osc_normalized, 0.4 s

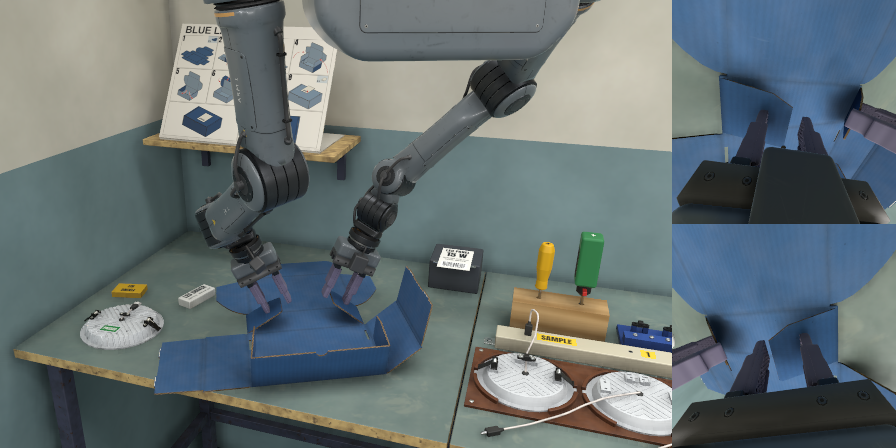R 380 49 55, 0 41 -91, -1 -91 -41, 40. L 372 183 54, 0 -41 -91, 0 -91 41, 40. Base. Camera -809 268 687, 92 -17 -36, -17 -98 1

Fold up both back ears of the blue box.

[-0.002, 0.057, -0.130, 0.059, 0.004, 0.001, 0.15, 0.000, -0.059, -0.127, -0.054, 0.010, 0.000, 0.15, 0.000, 0.000, 0.000]
